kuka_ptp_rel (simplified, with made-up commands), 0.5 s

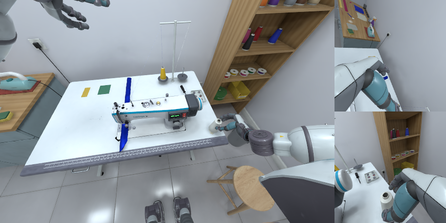R joints 60 93 -96 133 -22 -48 165, 456 -410 101, 46 44 -77, 68 -73 -1, 67, tips 21 14 153, 29 101 154, 6 101 154. L joints 95 49 -49 126 -131 98 -26, 710 156 605, 68 -59 -43, -43 -80 41, 119, tips 21 14 152, 30 -130 154, 6 -130 154. Torso joints 513. Base. Head -10 54. Camera 164 -13 716, 58 -10 -81, -18 -98 0

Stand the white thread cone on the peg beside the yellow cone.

R: PTP_REL {A1 -0.86, A2 -2.96, A3 -0.13, A4 -2.13, A5 -0.50, A6 -0.99, A7 0.35}
R: GRIP(53.6)
R: SET_thumb({thumb_x 0.1, thumb_y 7.6, thumb_z 0.1})
R: SET_index({index_x -0.1, index_y -5.9, index_z 0.0})
R: SET_middle({middle_x 0.0, middle_y -2.6, middle_z 0.1})
